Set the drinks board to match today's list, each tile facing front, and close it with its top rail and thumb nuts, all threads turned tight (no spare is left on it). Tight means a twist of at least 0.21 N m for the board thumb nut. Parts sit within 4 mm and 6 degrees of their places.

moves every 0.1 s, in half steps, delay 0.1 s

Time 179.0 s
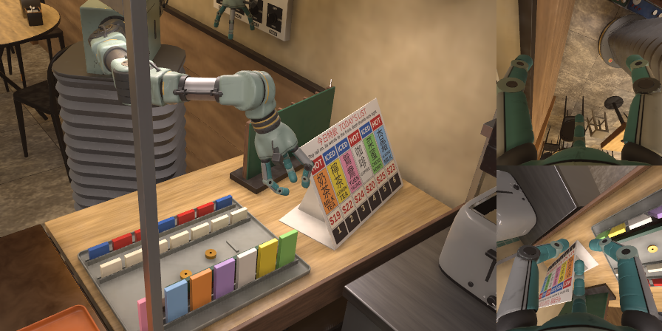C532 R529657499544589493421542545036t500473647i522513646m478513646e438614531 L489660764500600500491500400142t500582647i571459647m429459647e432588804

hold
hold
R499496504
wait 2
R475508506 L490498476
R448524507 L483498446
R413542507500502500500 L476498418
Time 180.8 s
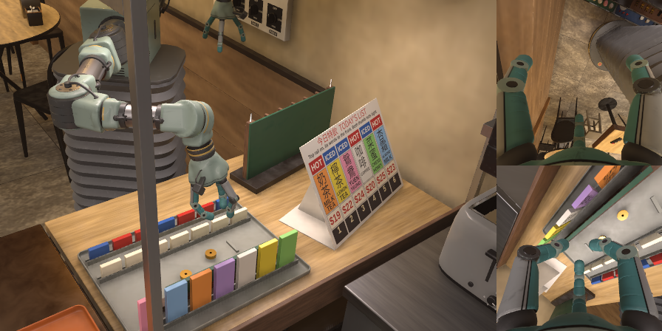C532 R488680503529596493425527560036t500473647i522513646m478513646e401627524 L480660730500600501491501400142t500582647i571459647m429459647e451573787

R372570511509526526500e438526507
R374570512510526524500e435526509
R374570510508524524500e437522511
R374570510508522522500e432520514
R372570509507518519500
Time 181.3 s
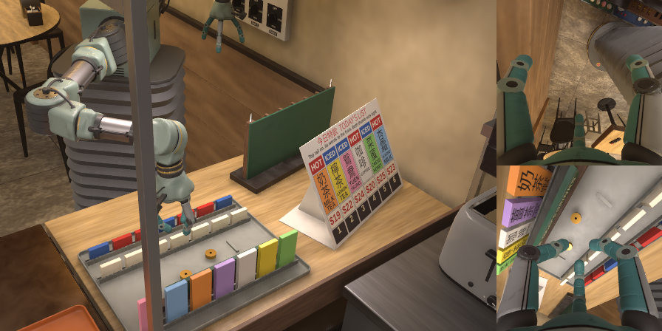C532 R461696505510599497435509575036t500473647i522513646m478513646e388631525 L479660728500600500491500400142t500582647i571459647m429459647e452573787

R378568510506514513500
R386562510504508509500
R405552507
R428538507
R454524506e469514513
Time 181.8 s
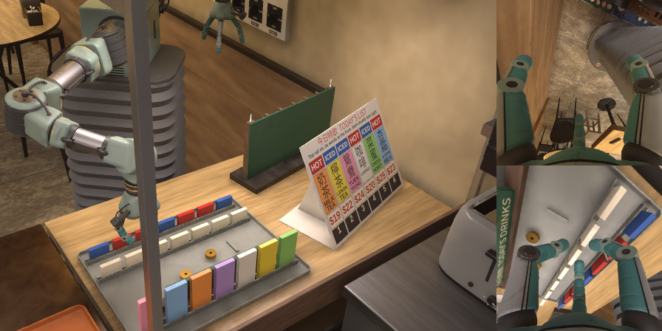C532 R439709507501600500441500581036t500473647i522513646m478513646e373635529 L479660728500600500491500400142t500582647i571459647m429459647e452572786

hold
hold
hold
hold
hold
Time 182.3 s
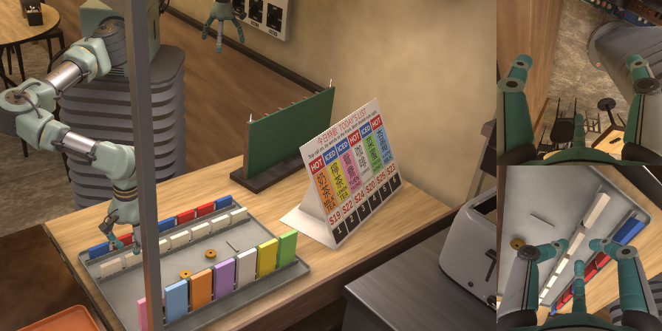C532 R433712507500600500441500581036t500473647i522513646m478513646e369636531 L479660728500600500491500400142t500582647i571459647m429459647e452572786

hold
hold
L497498506
L497496506
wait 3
R498510502
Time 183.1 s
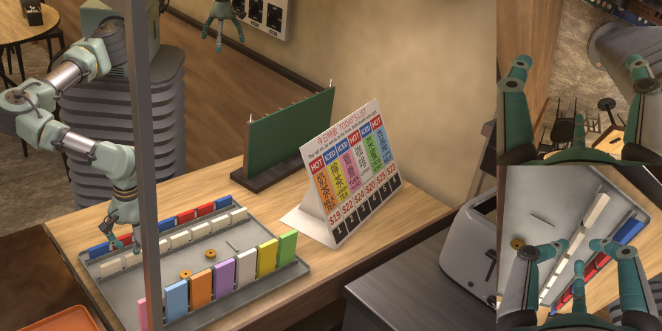C532 R433712507500600500441500581036t500473647i522513646m478513646e369636531 L479659728500600500491500400142t500582647i571459647m429459647e451573787

R496522499
R496532499
R498536500
R498536502498502500500
R498534502
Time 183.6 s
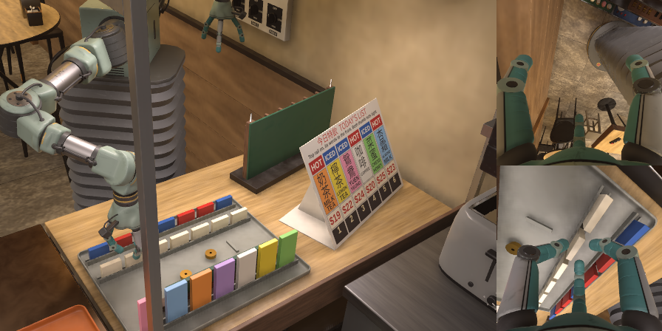C532 R433716507500600500441500581036t500473647i522513646m478513646e370637531 L479659728500600500491500400142t500582647i571459647m429459647e451573787

hold
R498512502
hold
Rt500504500i497498500m503498500
Rt500512500i490494500m510494500
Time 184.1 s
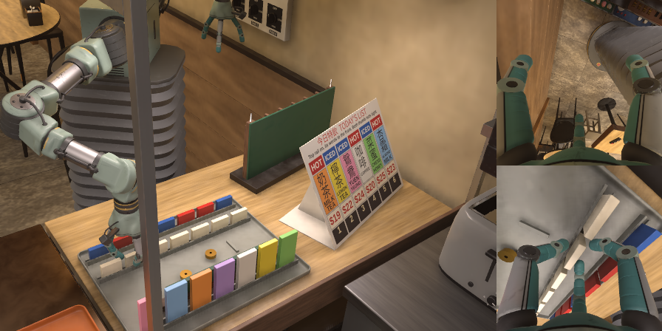C532 R433721507500600500442500581036t500473647i522513646m478513646e371638530 L479659728500600500491500400142t500582647i571459647m429459647e451573787

Rt500512500
Rt500504500i497498500m503499500
Rt500504498i495497497m505497497
Rt500504497i495497497m505496497
Rt500505497i494496497m506496497
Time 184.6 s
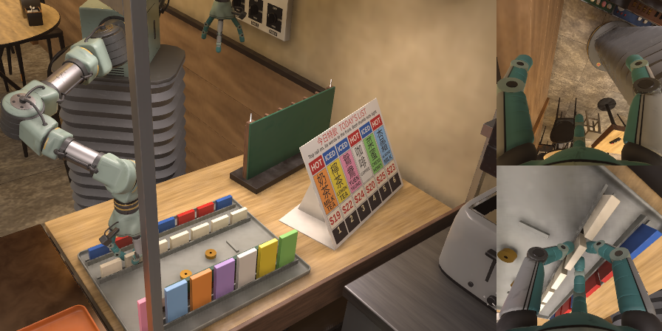C532 R433721507500600499442500581019t500483647i515509646m485509646e371638530 L479659728500600500491500400142t500582647i571459647m429459647e451573787

Ri496497499m504497499
Rt500505499i497497499m503497499
Ri499498499
Ri499497499
hold
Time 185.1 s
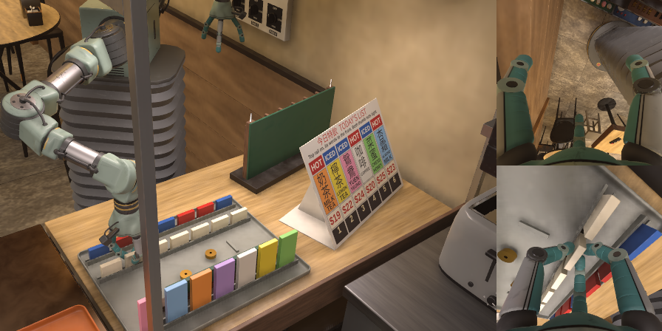C532 R433721507500600499442500581013t500483646i511508645m489508645e371638530 L479659728500600500491500400142t500582647i571459647m429459647e451573787

hold
R498472502
R499444504e487490504
R503410509m501496499e485482503
R511390518e487476502
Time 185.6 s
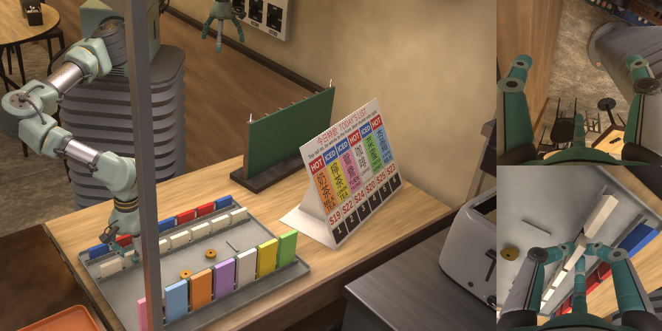C532 R433719507500600499442501581013t500484647i511508645m489508645e370637531 L479659728500600500491500400142t500582647i571459647m429459647e451573787

R527382540e503476496
R543386563i498497499m502497499
R562400584500498500500
R574414599
R580424606500496498500
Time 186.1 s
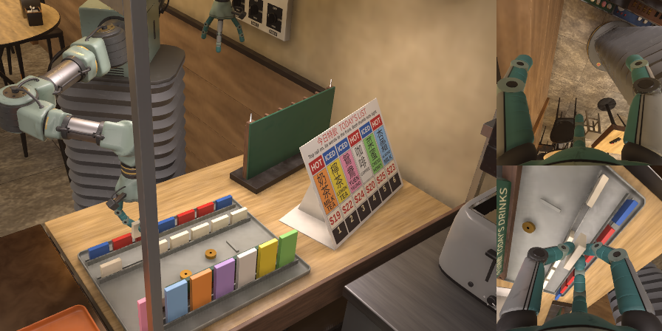C532 R439698514500600499442501581013t500483647i511508645m489508645e371633530 L479659728500600500491500400142t500582647i571459647m429459647e451573787

R582428610
R581430612500496498500
R581430612500496498500
R581430612501496496500
R581430612501496496500
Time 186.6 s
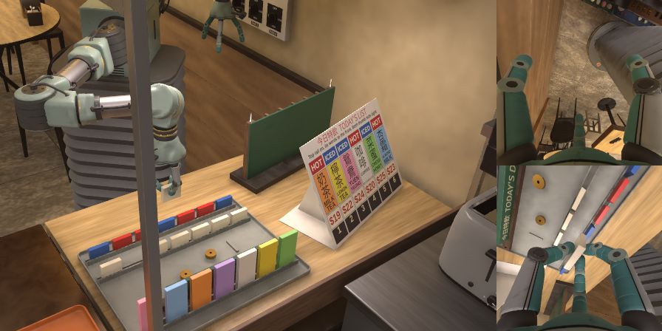C532 R455685534501600499440502580013t500483647i511508645m489508645e385629526 L479659728500600500491500400142t500582647i571459647m429459647e451572787

R581430612501496496500
R581430612501494496500
R583432613501494496500
R583432613501494496500e638454515
R583436615501494496500
